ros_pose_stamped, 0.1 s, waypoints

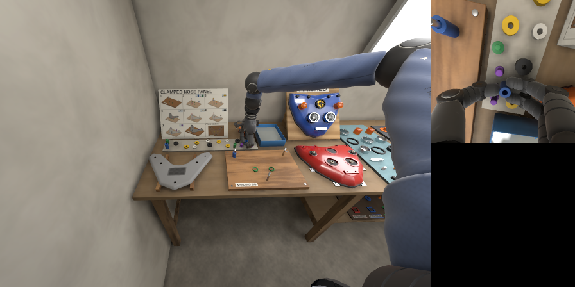R 796 -314 23, 0 0 -100, 100 -1 0, 8, tips 0 -17 159, 15 14 160, -15 14 161. Base. Camera 141 -21 600, 76 -13 -64, -17 -99 0
pose: {position: {x: 0.7960, y: -0.3137, z: 0.0228}, orientation: {x: -0.712, y: -0.702, z: -0.001, w: 0.000}}
gripper: {position: 0.0084}
thumb: {thumb_x: 0.0000, thumb_y: -0.0166, thumb_z: 0.1595}
index: {index_x: 0.0152, index_y: 0.0143, index_z: 0.1602}
middle: {middle_x: -0.0152, middle_y: 0.0143, middle_z: 0.1605}
base: {forward: 0.0000, left: 0.0000, turn_left: 0.000}

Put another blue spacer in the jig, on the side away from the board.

pose: {position: {x: 0.7960, y: -0.3137, z: 0.0226}, orientation: {x: -0.712, y: -0.702, z: 0.000, w: 0.000}}
gripper: {position: 0.0083}
thumb: {thumb_x: 0.0000, thumb_y: -0.0177, thumb_z: 0.1582}
index: {index_x: 0.0152, index_y: 0.0152, index_z: 0.1590}
middle: {middle_x: -0.0152, middle_y: 0.0152, middle_z: 0.1593}
base: {forward: -0.0002, left: 0.0001, turn_left: 0.000}
